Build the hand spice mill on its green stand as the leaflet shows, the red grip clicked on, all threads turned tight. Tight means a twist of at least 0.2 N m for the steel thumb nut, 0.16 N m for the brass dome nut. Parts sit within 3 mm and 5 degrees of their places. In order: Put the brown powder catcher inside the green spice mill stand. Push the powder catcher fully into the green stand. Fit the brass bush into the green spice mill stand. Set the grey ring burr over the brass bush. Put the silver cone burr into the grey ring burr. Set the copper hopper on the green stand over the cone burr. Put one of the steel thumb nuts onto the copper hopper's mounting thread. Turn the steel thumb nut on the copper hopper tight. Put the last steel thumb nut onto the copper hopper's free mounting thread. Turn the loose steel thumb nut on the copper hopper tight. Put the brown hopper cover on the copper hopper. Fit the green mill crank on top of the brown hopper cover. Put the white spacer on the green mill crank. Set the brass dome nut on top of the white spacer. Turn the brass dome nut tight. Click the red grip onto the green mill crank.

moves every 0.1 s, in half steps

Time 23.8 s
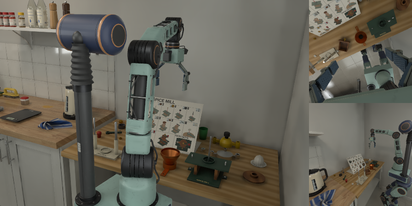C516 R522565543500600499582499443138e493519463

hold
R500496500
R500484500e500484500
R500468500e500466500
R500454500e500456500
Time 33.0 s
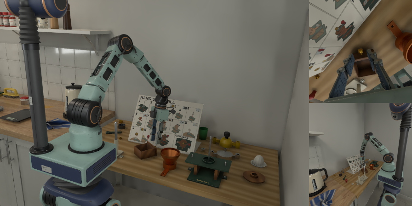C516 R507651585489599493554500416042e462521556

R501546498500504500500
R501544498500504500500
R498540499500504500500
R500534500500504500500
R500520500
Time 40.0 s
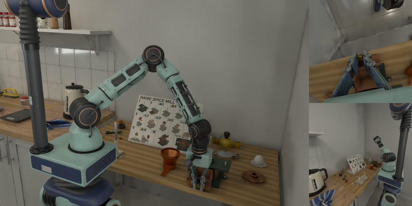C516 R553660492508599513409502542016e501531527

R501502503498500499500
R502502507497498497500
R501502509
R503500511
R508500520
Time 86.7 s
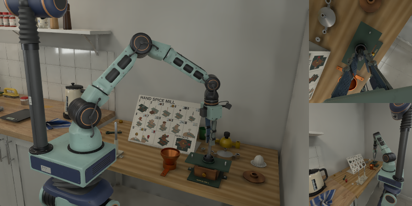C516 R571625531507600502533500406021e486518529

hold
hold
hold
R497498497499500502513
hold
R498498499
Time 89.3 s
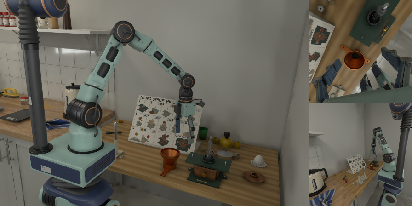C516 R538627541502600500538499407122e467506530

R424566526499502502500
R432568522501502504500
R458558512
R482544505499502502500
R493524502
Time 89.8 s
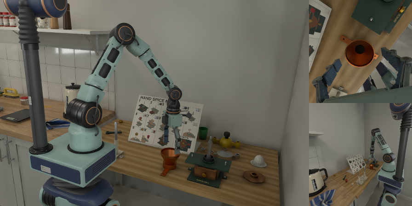C516 R526642545500600500536500407122e467508534

hold
hold
hold
R500518500
R498534499
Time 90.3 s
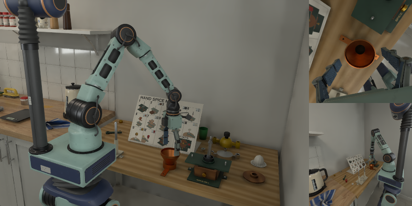C516 R526645545500600500536500407122e468509535

R498538499
R497530501
R499516502
R500506500
hold
hold
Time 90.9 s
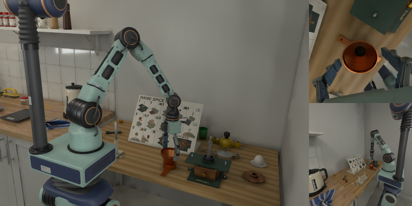C516 R526651545500600500536500407122e471512537

R500498500500500500460
R500500500500500500460
R500500500500500500460
R500500500500500500460
R500500500500500500460
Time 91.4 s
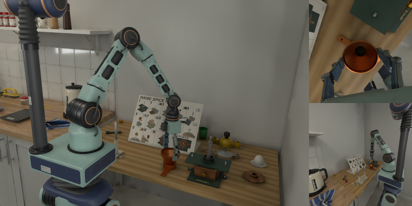C516 R525650545500600500536500407099e471512537

R500500500500500500490
R500500500501500498490
R500500500501500498490
R500500500500500500500
hold
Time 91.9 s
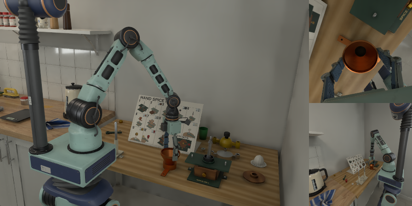C516 R525650545500600500536500407099e471512537

hold
hold
hold
R500478500
R502454501500496500500
R509430499500486500500
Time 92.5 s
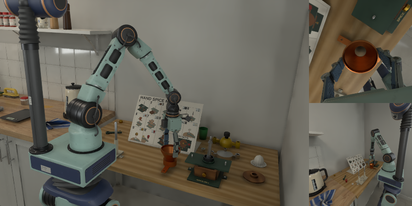C516 R526644545500600500538500408099e469509535

R520412498502474501500
R535398495502454501500
R549388491502438501500
R559390488500432500500
R566392484500430500500
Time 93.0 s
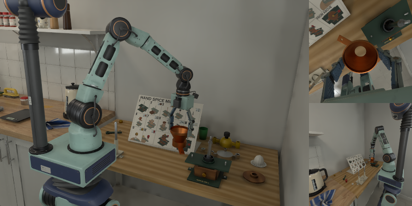C516 R538615543499600501579501439099e464502524

R572394479498428499500
R575402476499428497500
R583416470499424497500
R593432467501420498500
R595466468501422498500e570538499
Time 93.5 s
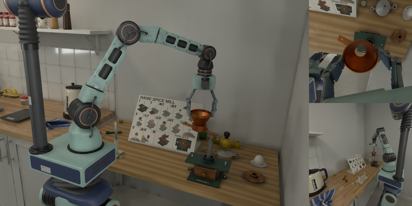C516 R560592534499600500600501507099e474505519

R587496471501430498500
R558520483501456498500
R528528492501478498500
R507520498
R500504500501498498500
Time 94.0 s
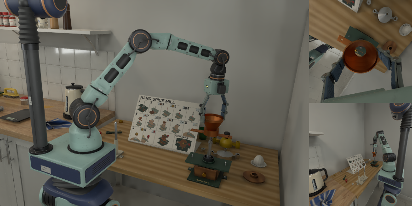C516 R571597531499600500593501536099e486513518

hold
hold
R500522500
R500548500
R500570500
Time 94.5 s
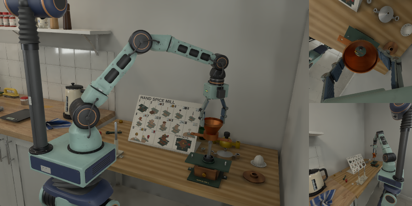C516 R571601531499600500593500536099e486513519

R500582500
R500584500
R500580500
R500560500
R498540499
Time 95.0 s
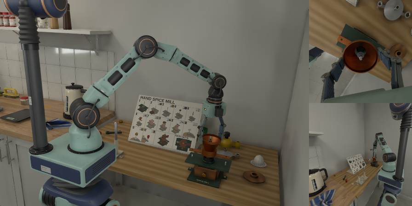C516 R571624531499600500593501536099e491518521

R500518500
hold
hold
hold
R500504500
R502510501
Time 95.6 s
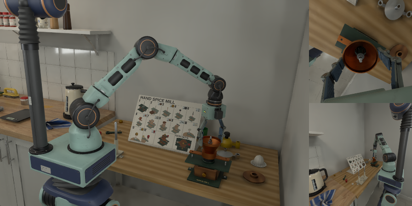C516 R571626531499600500593500536099e492519521

R502512501
R500510500
R498514499498500499500
R500518500
R499520502
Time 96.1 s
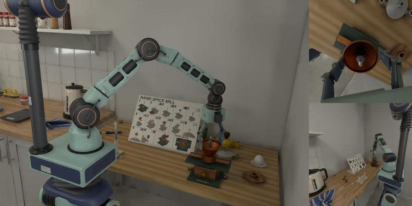C516 R572631531500600499593501536099e494521522

R499518502
R500510500
R500502500
hold
hold
R500500500500500500513
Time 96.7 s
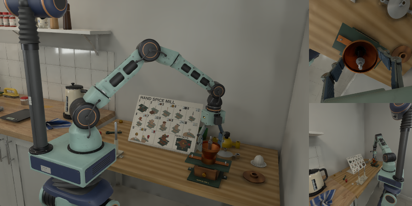C516 R571633531500600499593501536099e494522522

hold
hold
hold
hold
hold
R500474500
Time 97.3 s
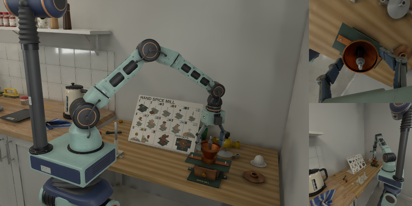C516 R571633531500600499593501536112e494522522

R499448502
R499440516502500501500
R498448537501500503490
R500474571503500505500
R500504597504498506466
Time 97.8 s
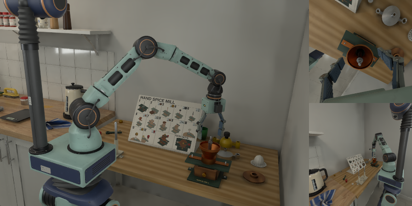C516 R571620540498600501593501536102e492520523

R504528604504496506500e521542545
R507538601507494504460e526550544
R510544585508490502465
R512544573508488502468
R513544563508488502500
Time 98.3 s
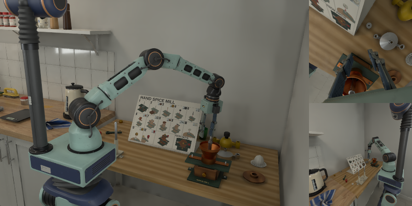C516 R574630565494600506590503543043e499534533

R513544557508488501500
R514554568510486501500
R516568581513482504500
R515580578513482504500
R511576563512486502500
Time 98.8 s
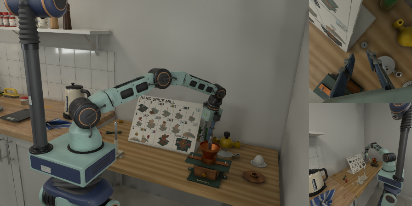C516 R578647584489598513583502556039e508556538

R505562542508492501500
R504544520504498499500
R504524506
R502506501503500499500
hold
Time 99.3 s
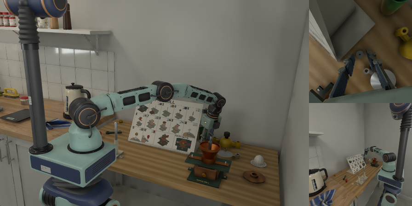C516 R578657590488598517580500559039e511568540

hold
R498512499
R494526498
R494528498
R497520501
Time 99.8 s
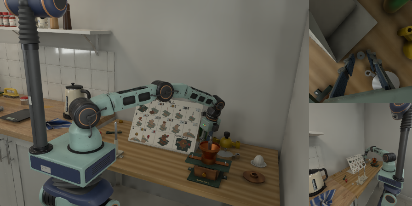C516 R577661590488598517580500559039e511568540

R500512500
R500506500
hold
R498500499500500500461
hold
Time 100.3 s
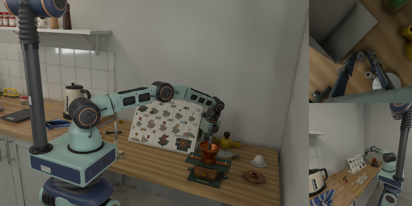C516 R577663590488598517580500559039e511569540

hold
hold
hold
hold
hold
hold
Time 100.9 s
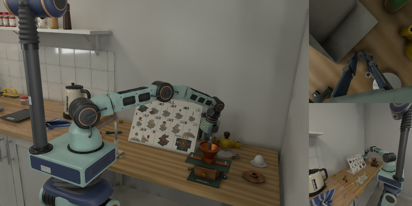C516 R577663590488598517580500559023e511569540

R500480500
R501458496498504499500
R501436484496520501500
R497428465492538499500
R491428444488562498500
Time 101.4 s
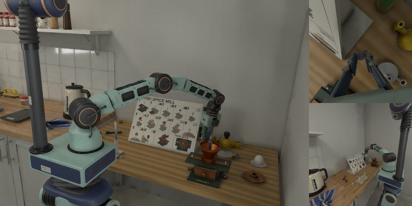C516 R577651586491598516589501546023e508556539

R482434427486582498500e441380502
R463438419488592498500
R447440418490596497500
R436442412495598496500
R434446411501594496500
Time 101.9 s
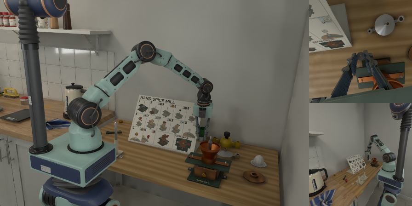C516 R566633564506599510592498462023e487523537

R440454407506592496500
R447462405508588494500
R460480416508574496500
R472504432508558496500
R484536459503534497500
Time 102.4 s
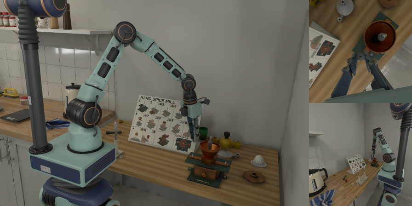C516 R553626541519598509542500409023e469506529

R493558483500514500500e517518518
R499560497
R500546500
R501524498
hold
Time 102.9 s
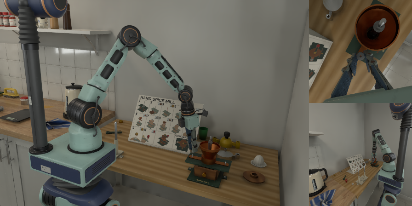C516 R552638539520598507536500407023e474510532

hold
hold
R499502502
R499508504499500497500
R499510504
R499510502
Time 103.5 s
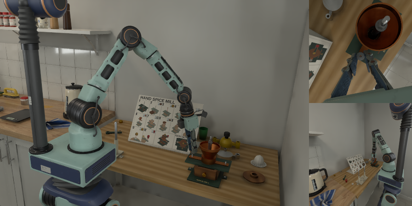C516 R552640540521598507536499407023e474511533

R500510500
R500512500
R500514500
R500512500
R500506500
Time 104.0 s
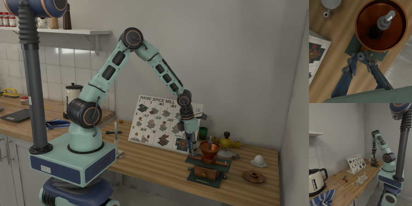C516 R552643540521598507536499407023e476512533

hold
hold
R498500499500500500510
hold
R500500500
hold
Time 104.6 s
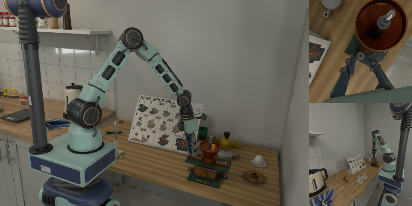C516 R552643540521598507536499407033e476512533

R500496500497492501500
R500486500494478500500
R502482501490454499500
R499490502484426499500
R500498500480408498500
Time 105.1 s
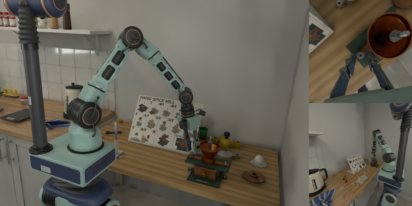C516 R552641540519598506572490431033e476511531

R499500502478402497500
R502500501477400499500
R501500503479400500500
R500500500479398500500e511500485
R500498500481400500500
